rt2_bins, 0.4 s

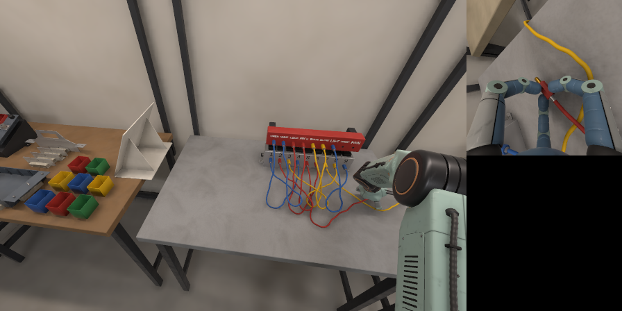R 638 -310 892, 32 -54 -78, -39 68 -63, 14, tips 0 -14 132, 15 7 133, -14 7 133. Base. Camera 53 222 1565, 75 11 -66, 14 -99 0

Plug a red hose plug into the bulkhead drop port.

0 125 129 136 126 126 128 235 128 128 128 128 128 128 128 128 128 128 128 128
